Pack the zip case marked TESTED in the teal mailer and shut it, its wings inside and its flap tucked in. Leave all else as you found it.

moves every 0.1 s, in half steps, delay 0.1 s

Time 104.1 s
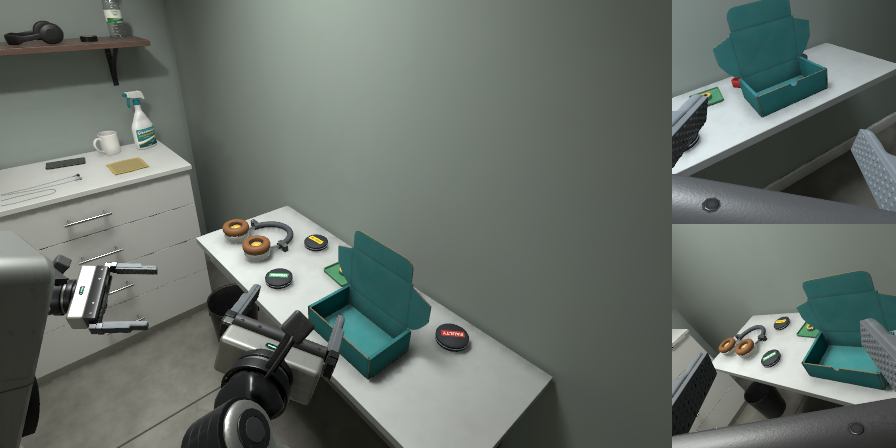C530 R487591353518516597594525478110e519636275 L411630400596517521513537408110e311675390

hold
B504500497
B514500488
B529499477
R503502503 L503502503 B542499466
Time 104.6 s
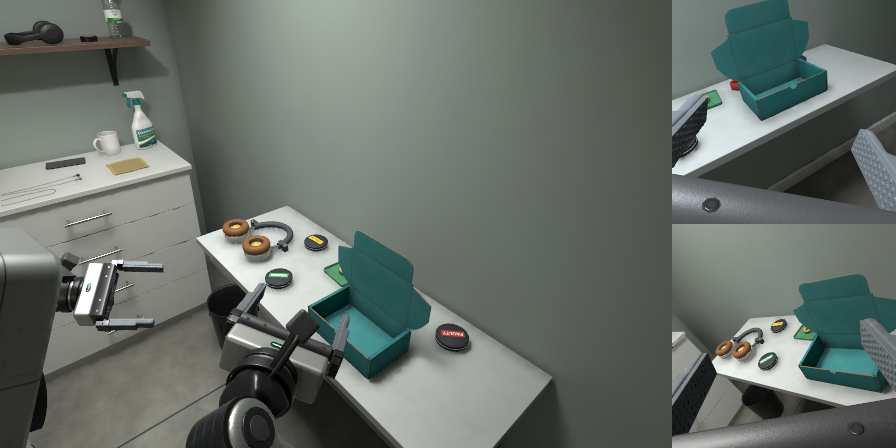C530 R490591353521516596594525476110e520636275 L415629403597517518511537408110e314675393

B552498458
B557498453
L503500500 B560497451
R501500498 B558497452
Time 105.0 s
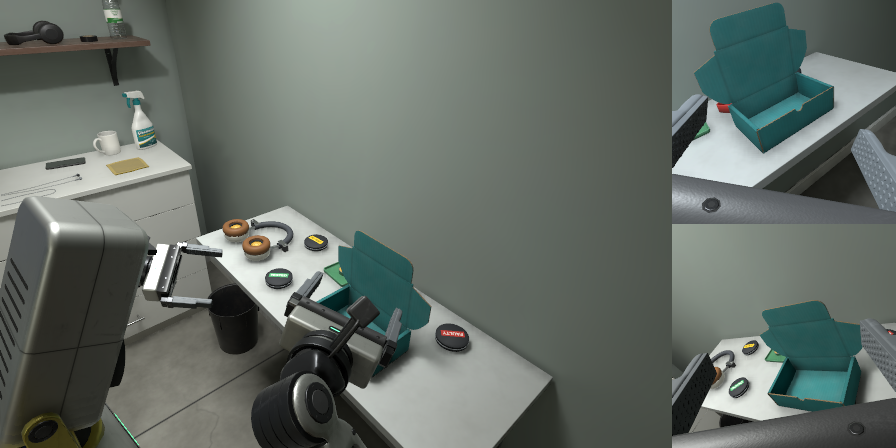C530 R511591359533516593590525464110e528636277 L443630418598517506499537407110e339675419

B553498456
B545499463
B534499473
B520499484
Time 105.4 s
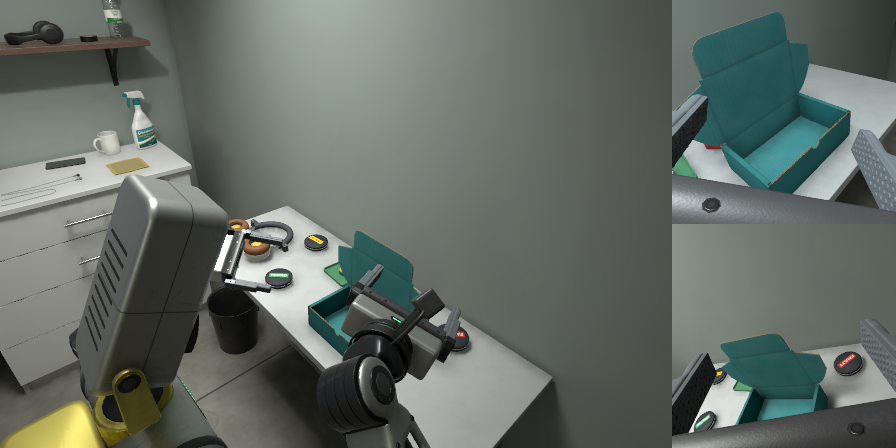C530 R531591361544517588584525453110e538636277 L471630428598517493487537408110e369675444

R497498500 L496498499
hold
hold
hold
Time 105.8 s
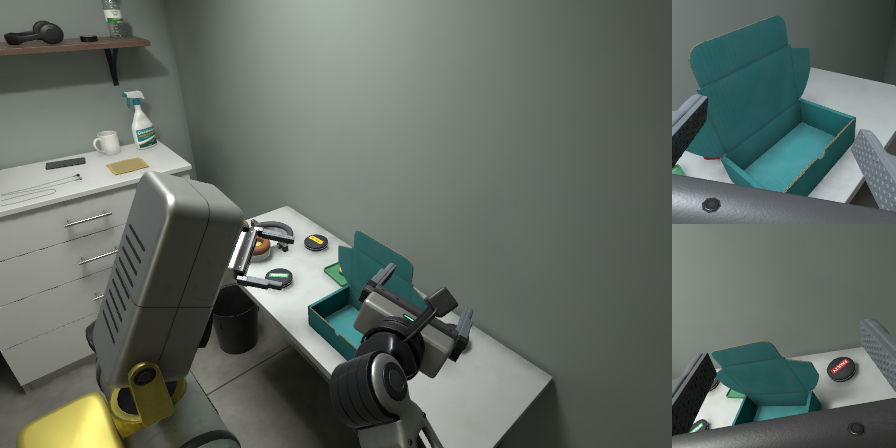C530 R533591361546516587584525451110e541636277 L474629429598517491486537408110e376675449

hold
hold
R503508508493496499500 L498504506495496506500
R510520519484490497500 L497510513488492514500
R517536536472482492500 L496516523482488524500
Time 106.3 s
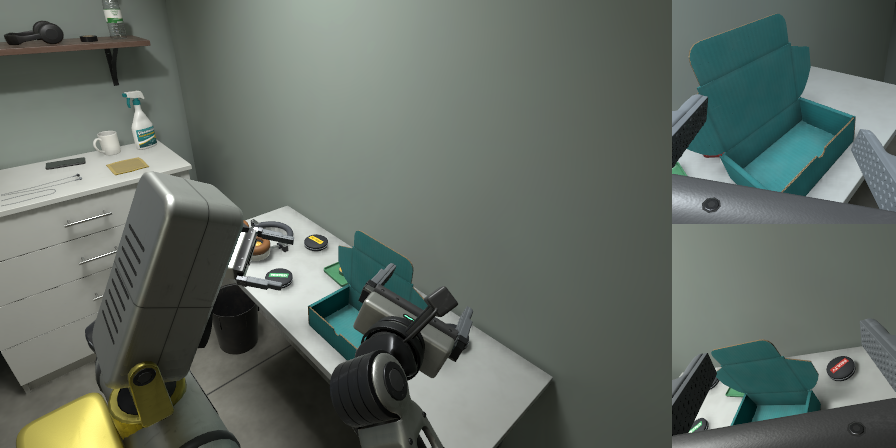C530 R534592362545518587584524452110e541636278 L474630429598519492486535407110e376675449

R522548548462476489500 L494524532474482533500
R525556553458470488500 L492528538470476538500
R526558556457466489460 L489528541469472539490
R527558555457464489460 L486530544470470538500
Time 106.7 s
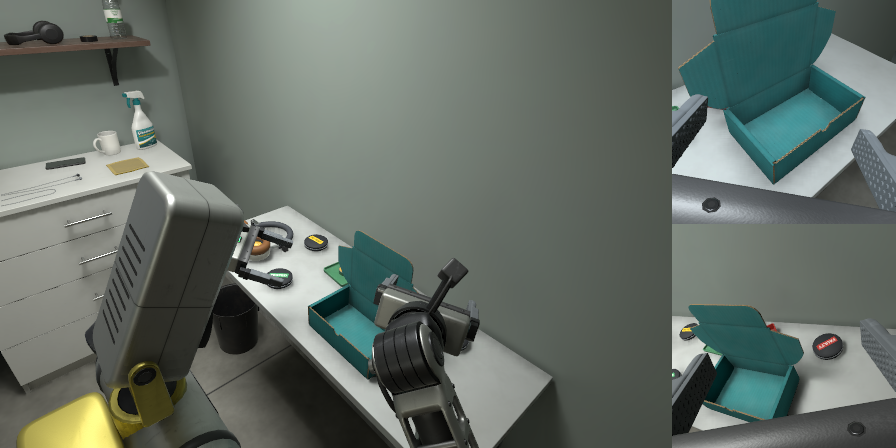C530 R538601371532538587593506463110e543637284 L473635436592540500493515401110e374664453

R527556555459462489460 L487530546473468538500
R527556555462458489466 L485532548473464538500
R525558553464456490500 L486532551474462536500
R525558553467454493500 L483534557479460534500
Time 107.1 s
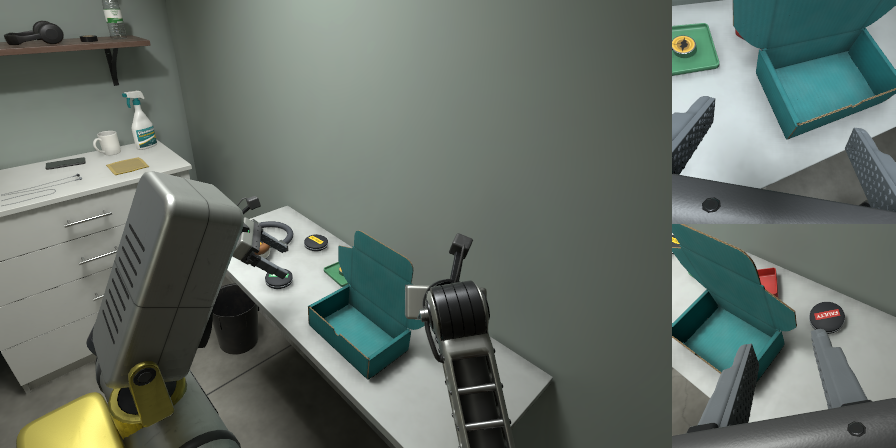C530 R544614383511563577599491493036e545637297 L470641446575565509516495402100e378655457

R527554552468454494500 L481536563481458534500
R527554552470452495500 L480542572483456533500e518482507
R525554551473450498500 L480544582486456532500e503472505
R525550548476452500500 L477544586490456531500e506466505
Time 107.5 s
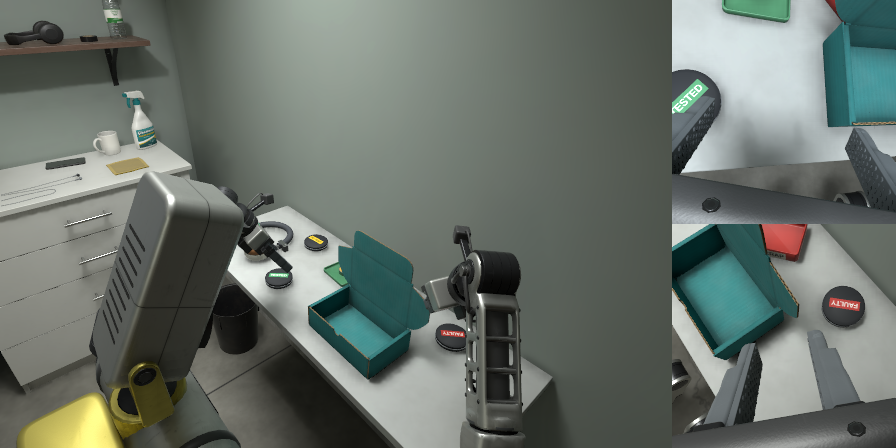C530 R550626395489580559595490531036e544634313 L466650460552584518549488413100e384651460

R526546543479456500500e471458580 L478542581492456530500e509468505
R521536534484466500500e470458566 L481536568495460525500e514474502
R514520520492478501500 L487528552497468519500e517480504
R508512509496488499500 L494516529499482510500e509488502
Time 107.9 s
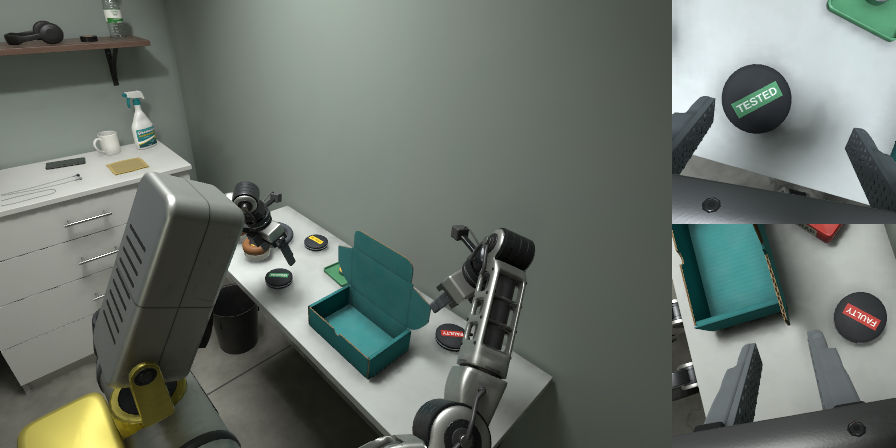C530 R555636404472588539579499561036e538626331 L461659477525594524575497434100e386644461

hold
hold
R500500500500502500500
R502500501
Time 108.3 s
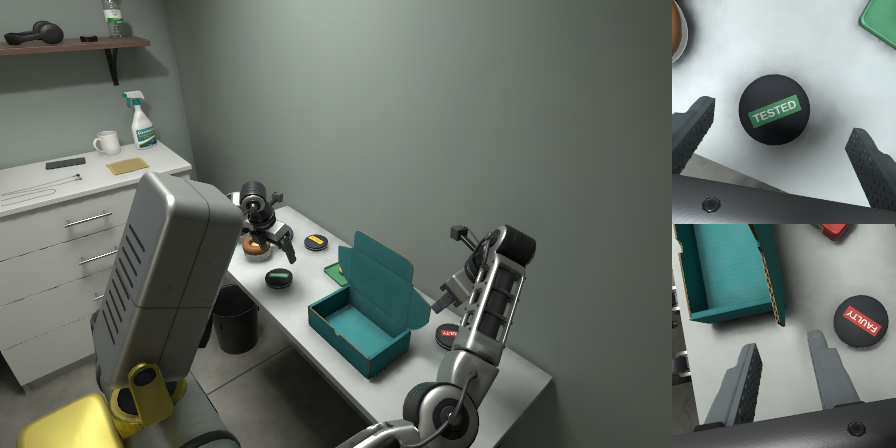C530 R556638406470588536576500565036e536624334 L461660481519595525581500441100e387643461

hold
hold
L499512502
L497526503
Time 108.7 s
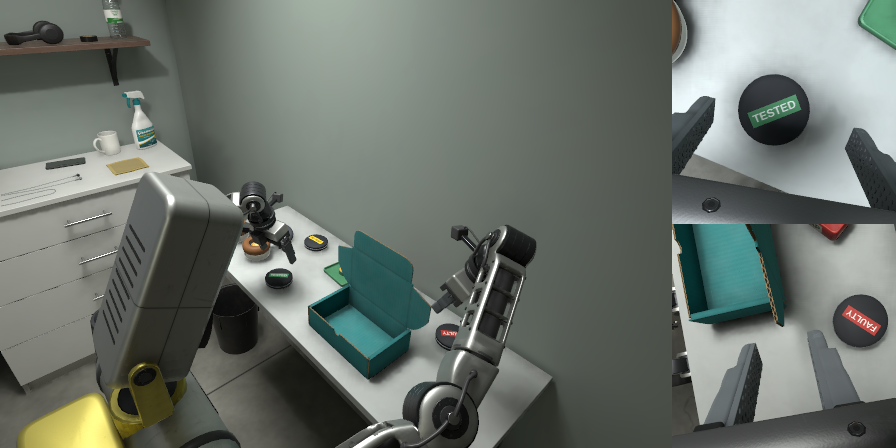C530 R556638406470588536576500565036e536624335 L461661481519595525580500441100e387643461

L498546506
L498560506
L499568504
L499564504500498500500
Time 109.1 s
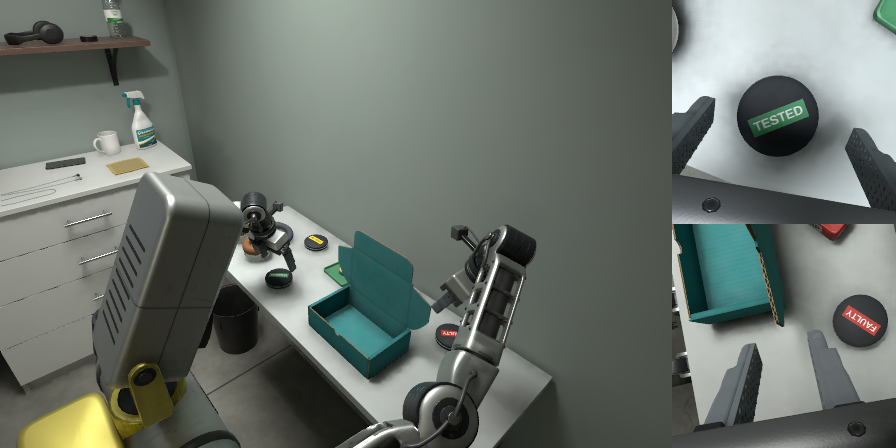C530 R556638406470588536576500565036e536624334 L460670482519595525580500441100e384646460

L499554504
L500540503
L502522501
L500510500
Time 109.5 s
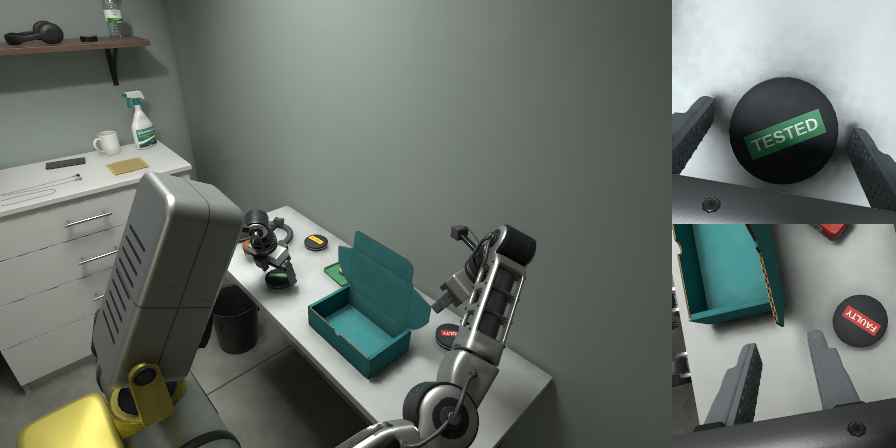C530 R556638406470588536576500565036e536624334 L460682483518595525581500441100e381649459

L500504500
hold
hold
L500500500500500500460
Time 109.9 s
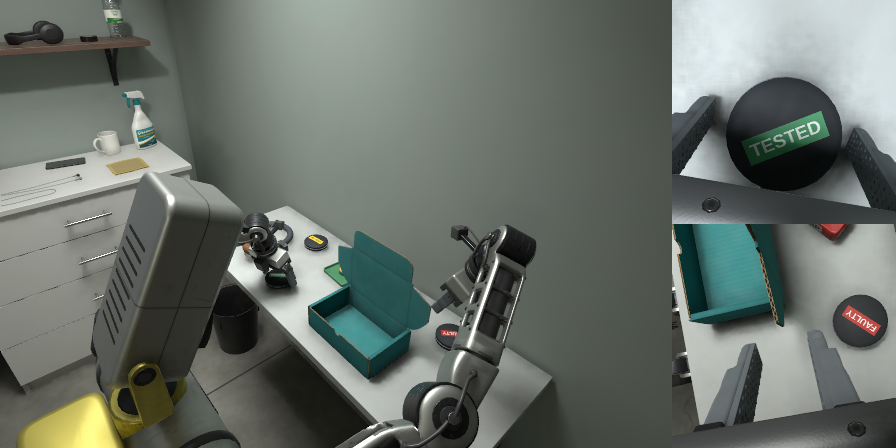C530 R556638406470588536576500565036e536624334 L460683483519595525581500441100e381649459

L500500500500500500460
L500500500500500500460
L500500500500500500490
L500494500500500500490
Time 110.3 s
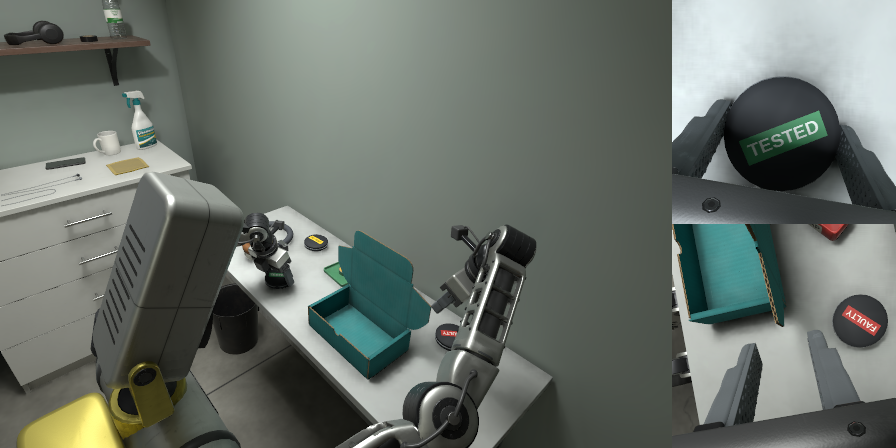C530 R556638406470588536576500565036e536624334 L460683483519595525581500441078e381649459

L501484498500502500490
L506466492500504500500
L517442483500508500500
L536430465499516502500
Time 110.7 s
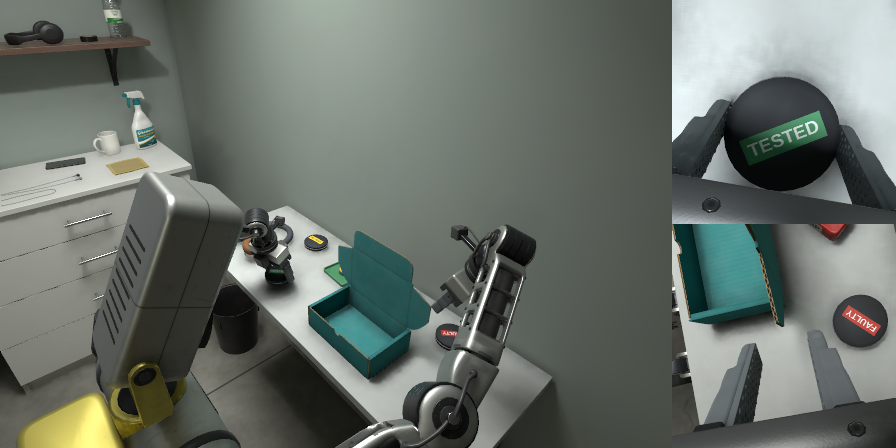C530 R556638406470588536576500565036e536624334 L461678482519595525580500440078e382649459

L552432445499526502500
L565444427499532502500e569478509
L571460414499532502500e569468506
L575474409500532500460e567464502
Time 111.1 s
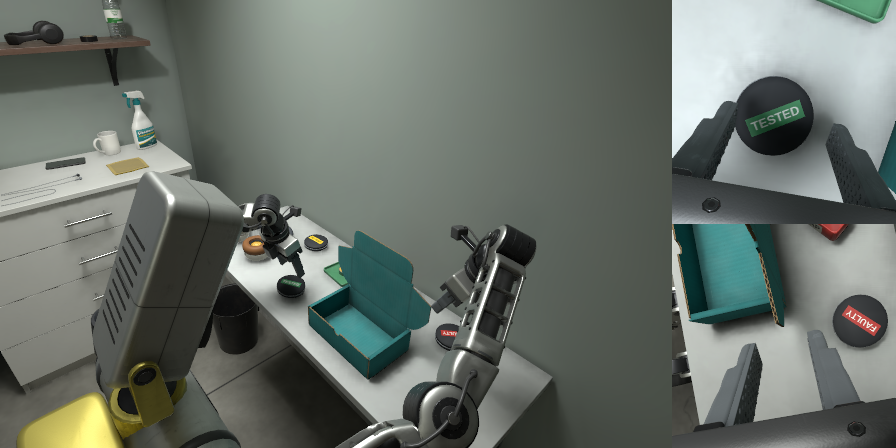C530 R556638406470588536576500565036e536624334 L473664468523595520566500425068e394645462

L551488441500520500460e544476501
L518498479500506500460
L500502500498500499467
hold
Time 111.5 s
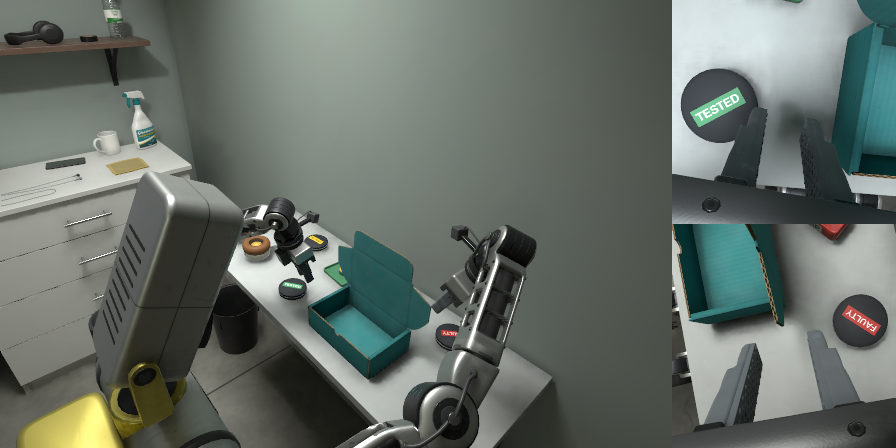C530 R556638406470588536576500565036e536624334 L482662458524595518557501418011e404639462

hold
L499500502500500500540
L496502505500496500540
L491506511500494500540
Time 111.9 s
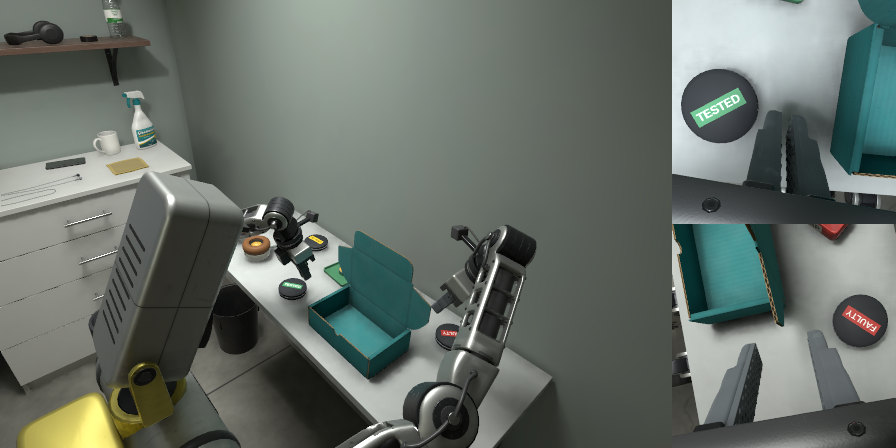C530 R556638406470588536576500565036e536624334 L481662458525595517557500418021e404640462

L482514521500488500540
L474520530501482498540
L470522535501480498525
L470522535500480500500
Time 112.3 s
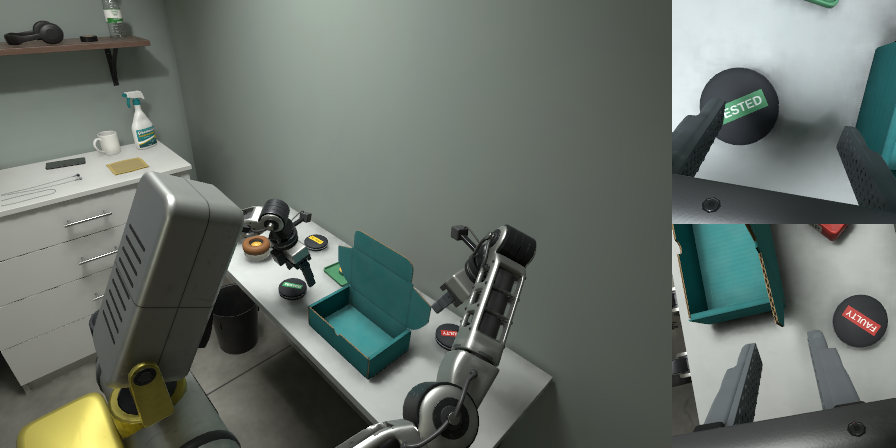C530 R556638406470588536576500565036e536624334 L477665463524595520565500424098e399641462

L474526530500482500500
L478532526501484498500
L487540515
L495548509500496500500
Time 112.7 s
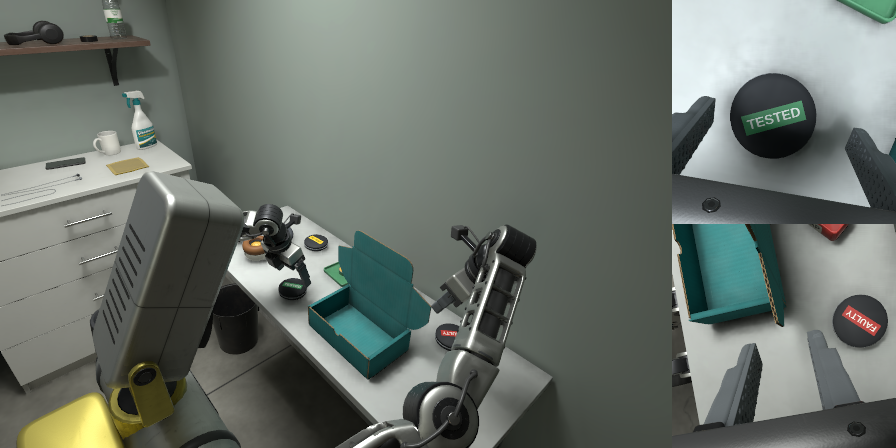C530 R556638406470588536576500565036e536624334 L472672470521595523574500433100e393643461

L502548504
L500542503
L500532500
L502520501
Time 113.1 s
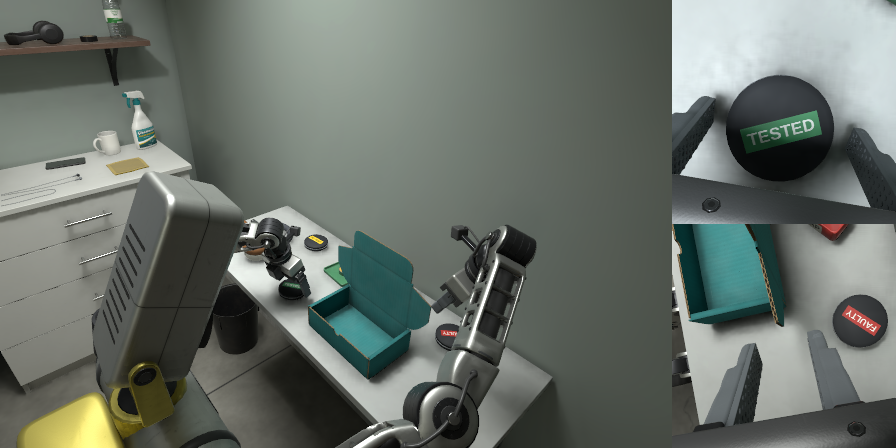C530 R556638406470588536576500565036e536624334 L472681471521595523575500434100e390647461

L502510501
hold
hold
hold
L500498500500500500460
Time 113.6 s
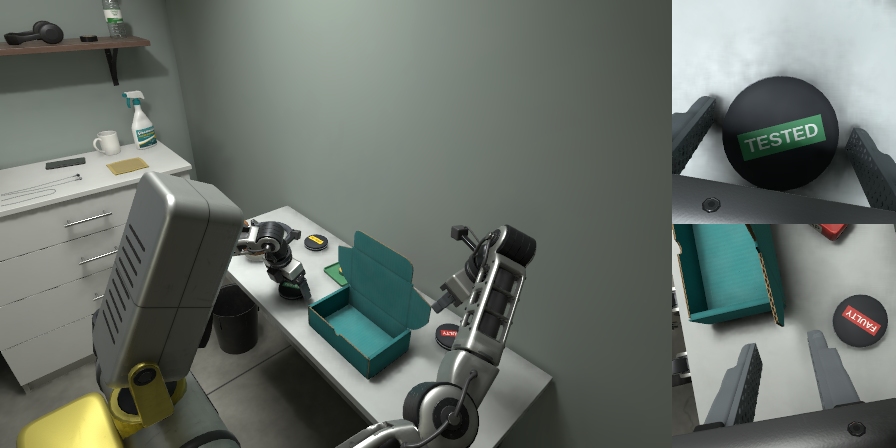C530 R556638406470588536576500565036e536624334 L472683471521595523575500434100e390648461

L500498500500500500460
L500500500500500500460
L500500500500500500490
L501494498500500500490
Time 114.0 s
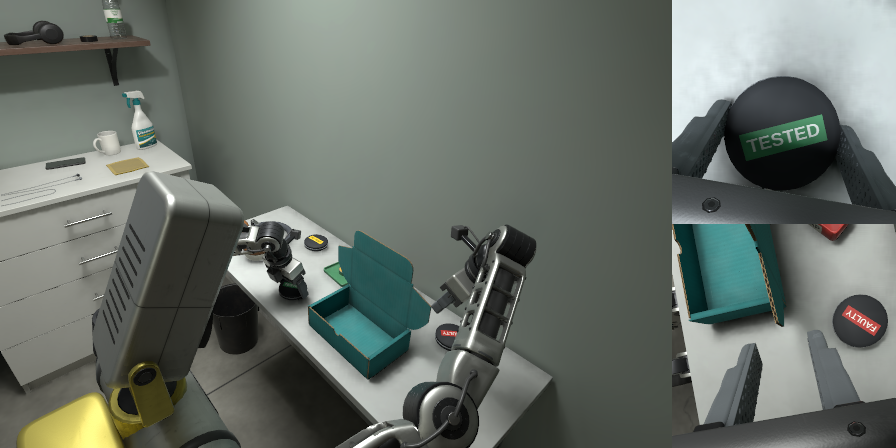C530 R556638406470588536576500565036e536624334 L472683471521595523575500434078e390648461

L501484498500500500490
L506466492
L516444482500502500500
L533428465500506500500
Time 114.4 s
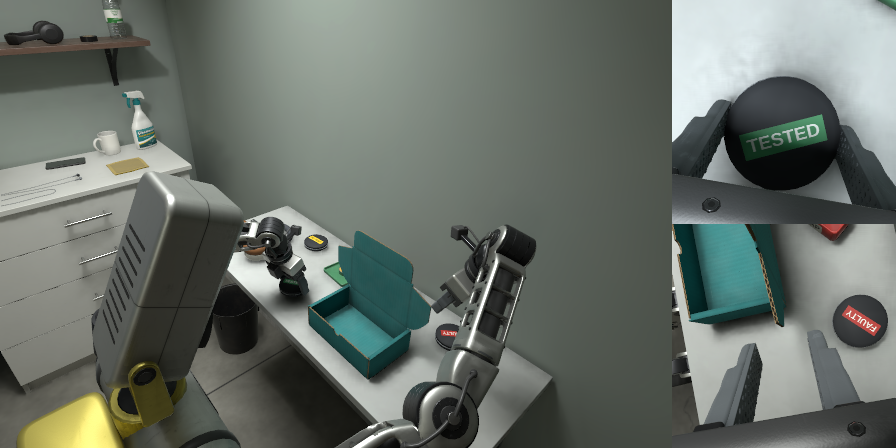C530 R556638406470588536576500565036e536624334 L473678469521595523575500434078e391646461

L548426444499512502500
L561438429499518502500
Re500500500 L571456416500526500500e577458493
L577474410500530500500e577456487
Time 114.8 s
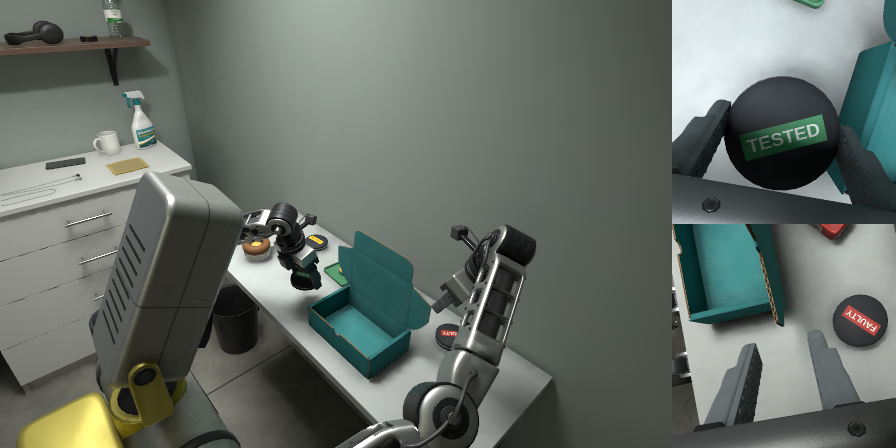C530 R556638406470588536576500565036e536624334 L484663456523595520567500426078e405641461

L581486411500530500500
L583496413500530500500
L584502414500530497500
L575504425500526497500
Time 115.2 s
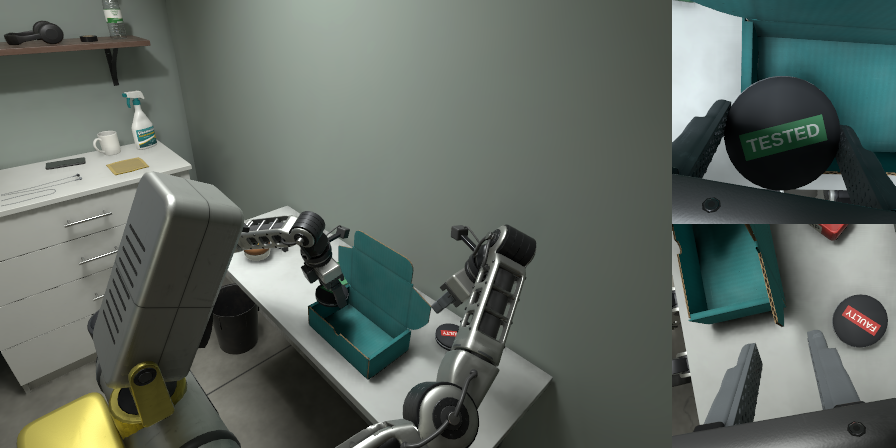C530 R556638406470588536576500565036e536624334 L502661437526595515548500412078e424635457

L558506444501520498500
L537504466501512498500
L515500486
L501498498498500499500
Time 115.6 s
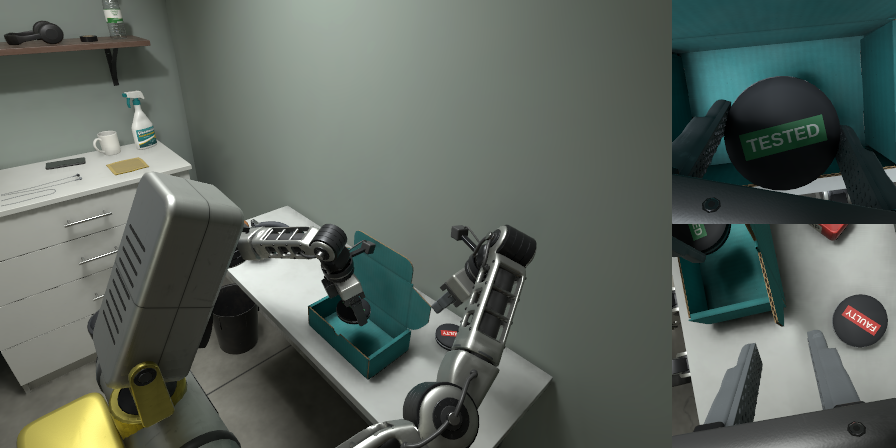C530 R556638406470588536576500565036e536624334 L513662426529595512537501407078e437634451

hold
hold
L502510501
L503524503
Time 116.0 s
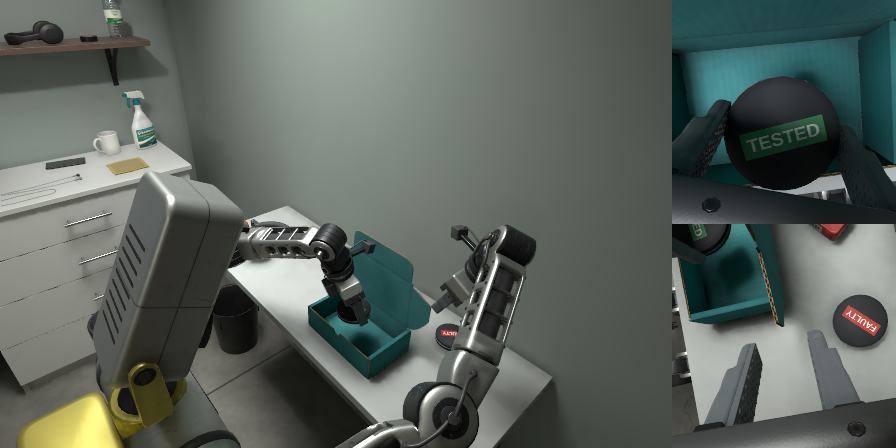C530 R556638406470588536576500565036e536624334 L513662426529595511537500407078e437634451

L505544504
L505558507
L505562507
L505558504
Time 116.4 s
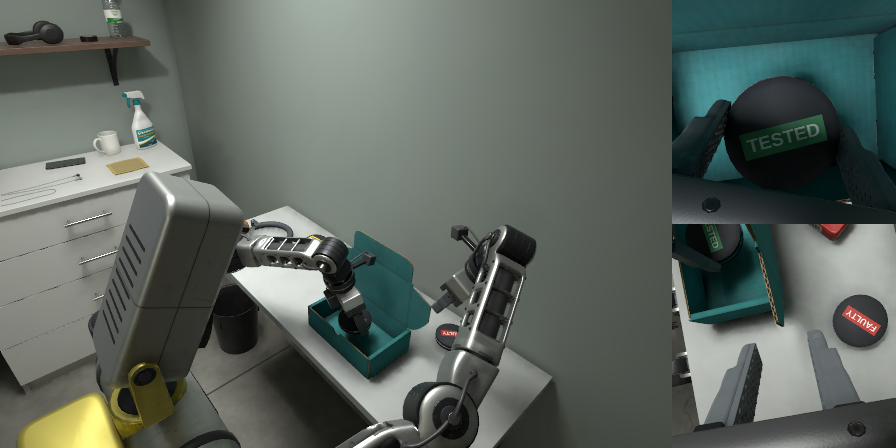C530 R556638406470588536576500565036e536624334 L514672427529595512537500407078e436639452

L503546503
L503532503
L503520503
L502512501500500500517
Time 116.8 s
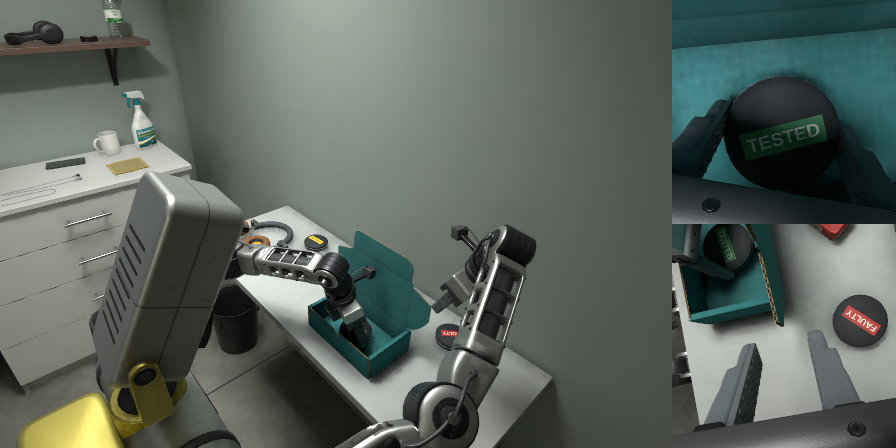C530 R556638406470588536576500565036e536624334 L515681428529595511537500407078e435644452

hold
hold
hold
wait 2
L498488499
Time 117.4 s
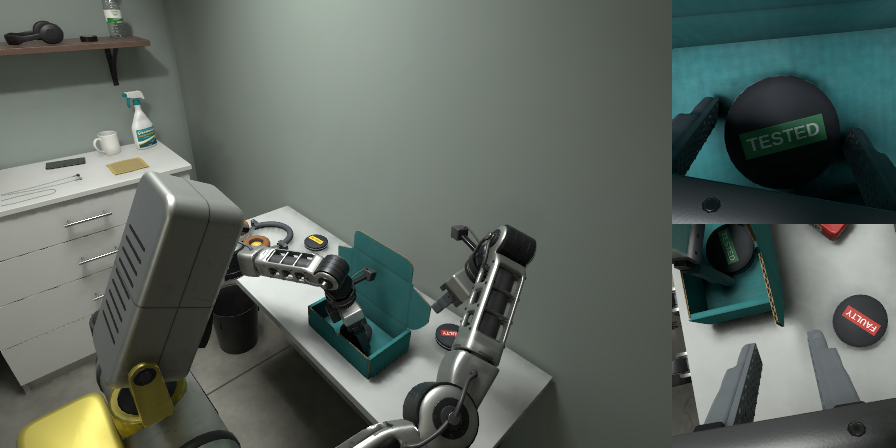C530 R556638406470588536576500565036e536624334 L515682428529595511537500407095e435645452

L497474497
L494452498500504500500
L486434501502508501500
L467424511500522503500
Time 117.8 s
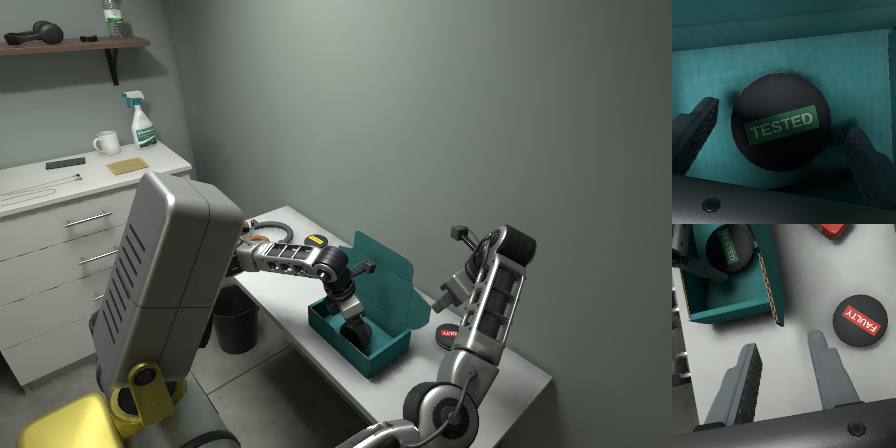C530 R556638406470588536576500565036e536624334 L514675428529595511535500406095e435642452

L449424522499536504460
L439424537499546507460
L435426545499554507460
L438430555499558504476
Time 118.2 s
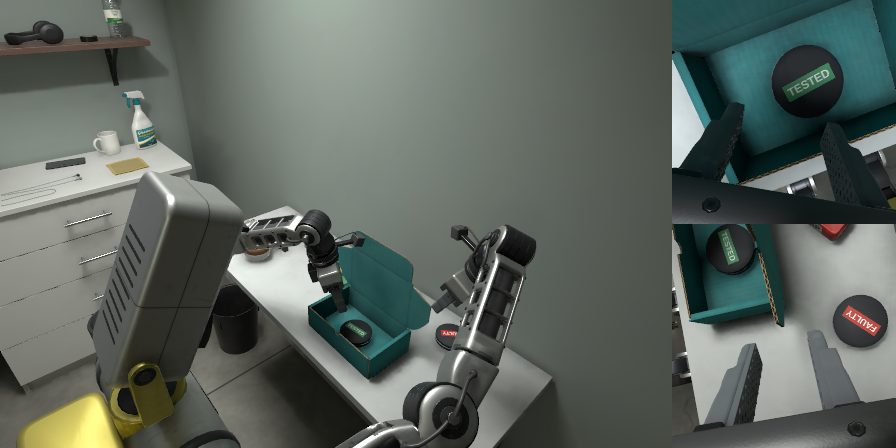C530 R556638406470588536576500565036e536624334 L503658434528596503507501400053e427635456

L445436564499558502500e450466512
L460442574497558500500e458456506
L474448580498558499500e477454499
R499504502 L501460582498558496500e508458491
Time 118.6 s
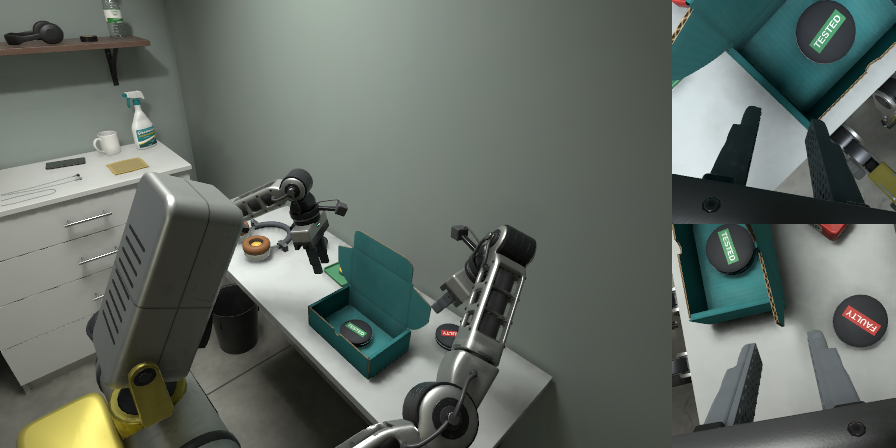C530 R556638406470588536576500565036e536624334 L492644448525596489464499407035e416628459

R496508505 L525472582498556496500e541466480
R491520508 L546490566498550496500
R484534513 L556508545500542494500
R482544518 L550530519501528496500
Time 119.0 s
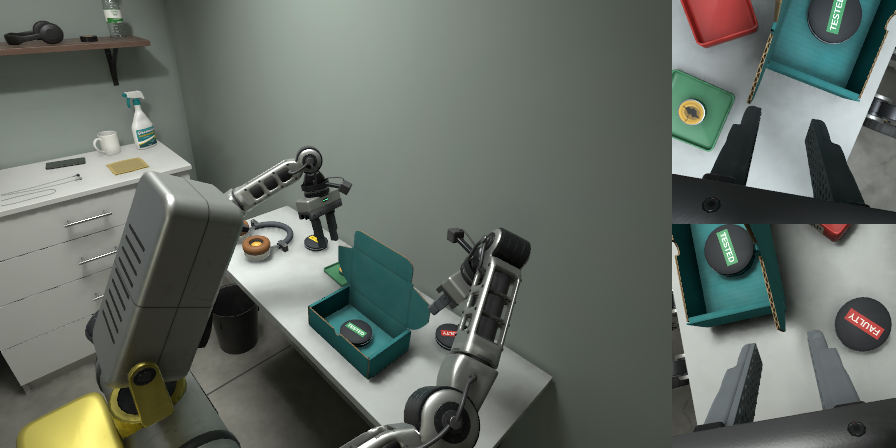C530 R554641407470588536576500565036e537626334 L498639464522595477431499428035e424620455

R482550521 L534544500501514498500
R484546518 L519544493
R488536514 L512534492
R492520509 L505520494
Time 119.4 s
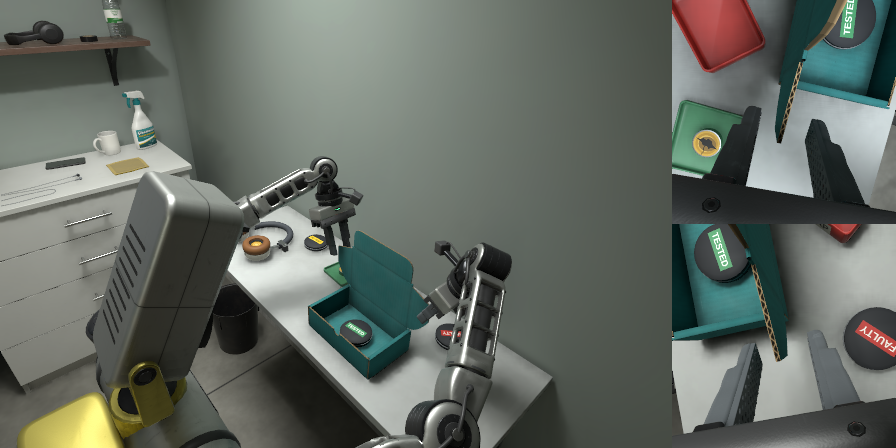C530 R550651411470588536576500565036e538633334 L504647464521595475424500435035e432623452

R496510505
R499504502
L500500500
hold
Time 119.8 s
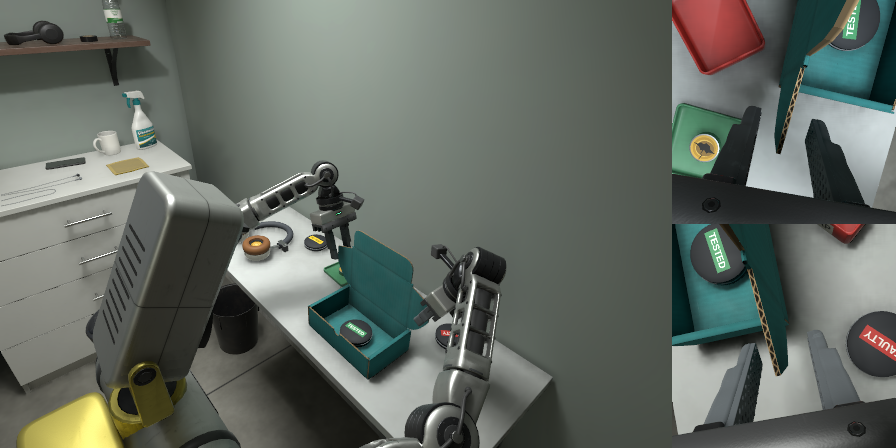C530 R550653412470588536576500565036e538635334 L505649464521595475424500435035e431624452

hold
R500500500500498500464 L500500500500500500465
hold
R500500500500500500500
hold
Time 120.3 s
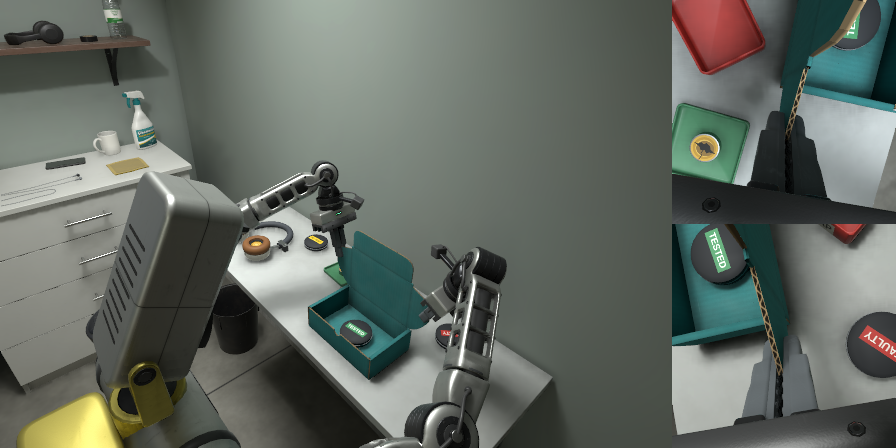C530 R550653412470588535576500565002e538635334 L505649464521595475424500435002e431624452

R498498499500504500500 L500500500500498500500
R497498497500510500500 L497500497500490500500
R493500496500520500500 L495500493500480500500
R490500494500534500500 L492500491500466500500
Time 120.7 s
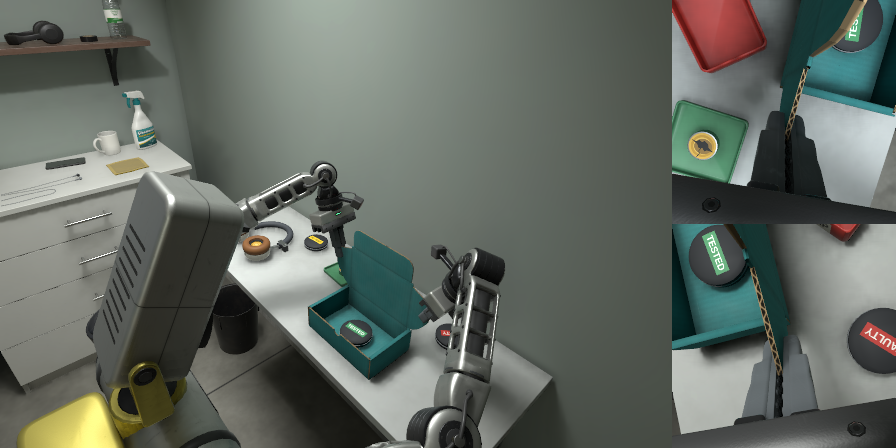C530 R549653412472589537579500561002e539636333 L504649464523595477428500431002e430624453

R485500493501544498500 L492500488500456500500
R482500493501548498500 L492502485500452497500
R481500494503548500500 L490502484500452497500
R480502496504550498500 L492502482500450497500
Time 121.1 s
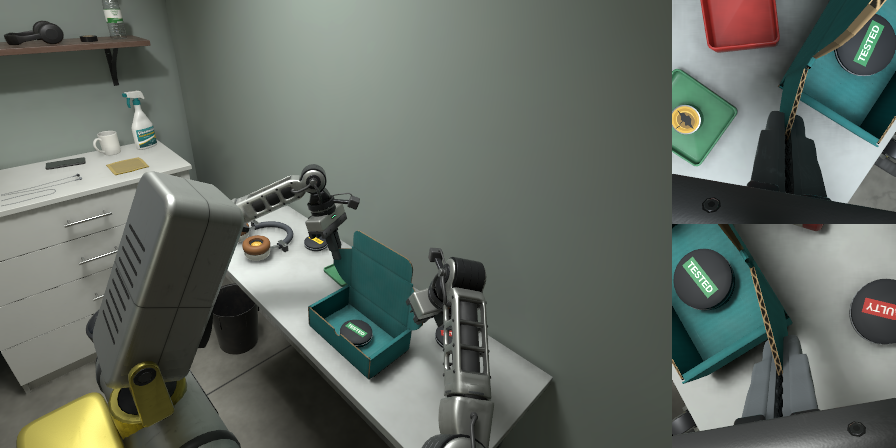C530 R546653410486588545595499532002e542640325 L502649461530594486454501411002e422626457

R480502496504550498500 L493502481501450496500
R479502497505548497500 L493502481502450494500
R477502499508548497500 L494504479502452491500
R479504500510548495500 L494504479503452490500
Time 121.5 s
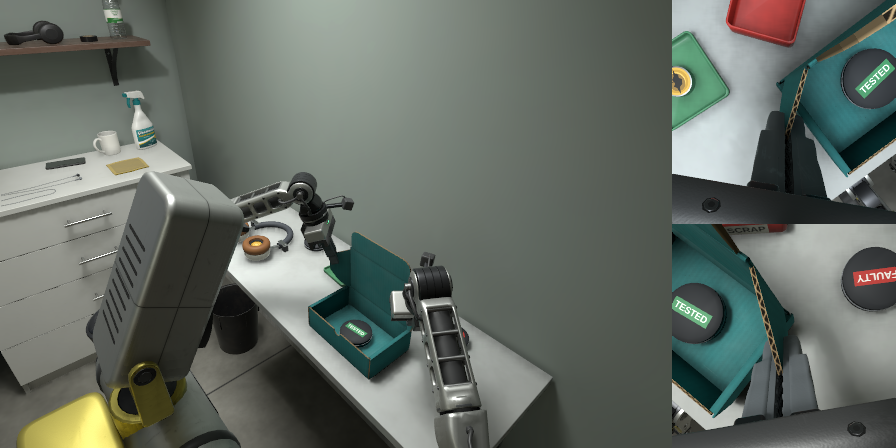C530 R542653409506586550600496495002e543641319 L501649457537593500490504401002e415627459

R477504502511548493500 L497506479502452488500
R477506502512548495500 L498506477503452487500
R479508503515546495500 L497508479503454484500
R479510503518544492500 L497510479503456481500
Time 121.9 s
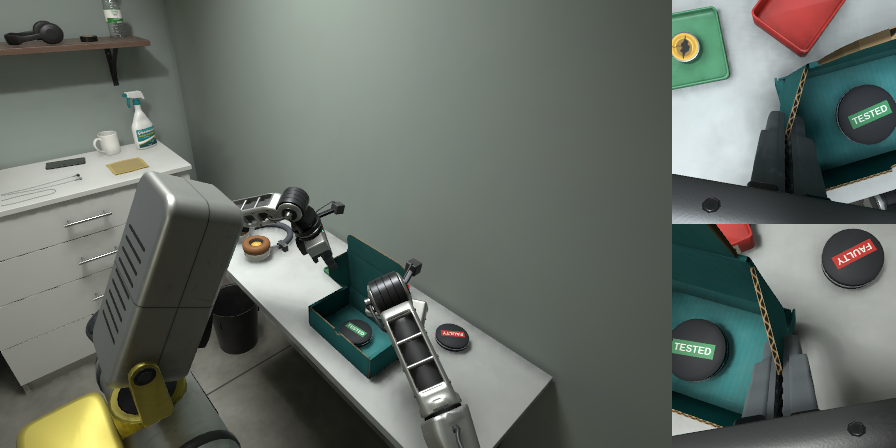C530 R537655409529581551591493459002e543641319 L500650452542589518527507404002e411626460

R478510505521544491500 L497512479505456478500
R479512503523542491500 L495514478506458474500
R482514503526536488500 L495516478508464472500
R483516501527530484500e493502520 L496518480509472471500
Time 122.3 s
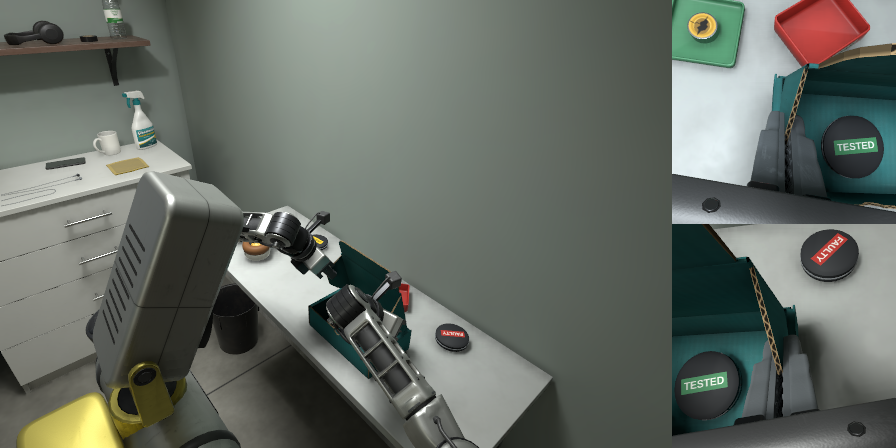C530 R532657409552569551573497431002e542643324 L499653448549579537557504418002e410627460

R484520500527522481500e498484509 L493522484513478469500e496512502
R488520498527512478500e500482503 L492522488518486470500e490514505
R493520496523506480500e500486500 L491522489516494475500e492520503
R493518496518502482500e500486500 L494520492515498479500e490520505
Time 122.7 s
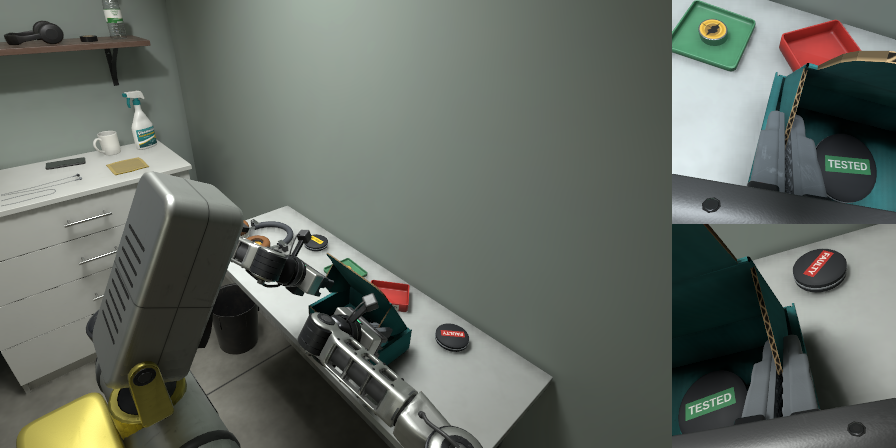C530 R529661409568548555562502422002e541642326 L497657444559562552568498426002e409630460

R495512496513500485500e500486503 L495514493511500483500
R498508499506500492500e500486503 L497508497506500492500
Re497486503 L498502499501500498514
hold
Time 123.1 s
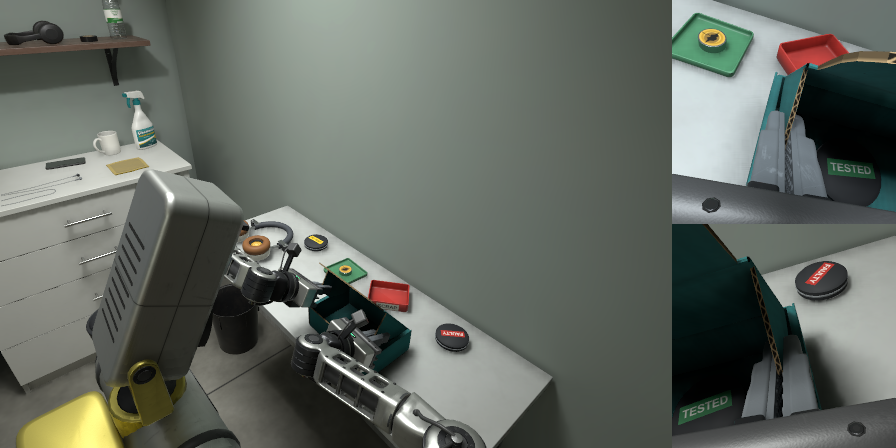C530 R529663409572537558562503421002e541639327 L496660443564552557568497427004e408633461

L500500500500500500500
hold
L497500497
L489500491
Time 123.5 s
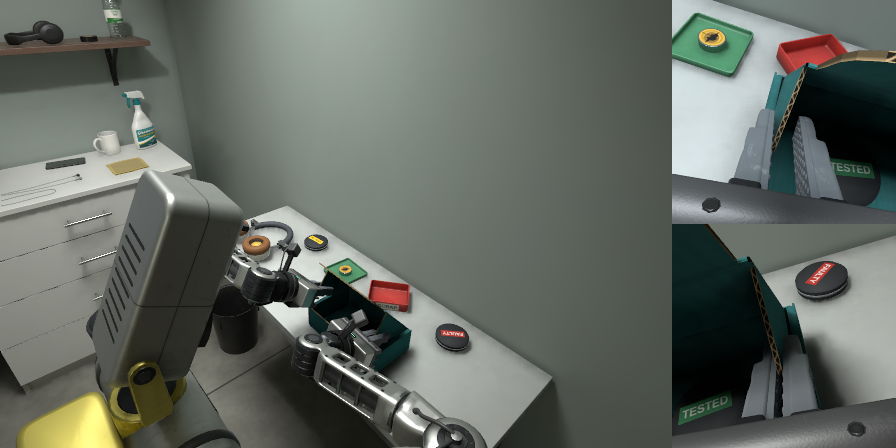C530 R529663409572538558562503422002e541638327 L496660443564551557568497427016e408633461

L476494482500502503500
L459482471501508511500
L453466465500518521500
L458452466500528531500
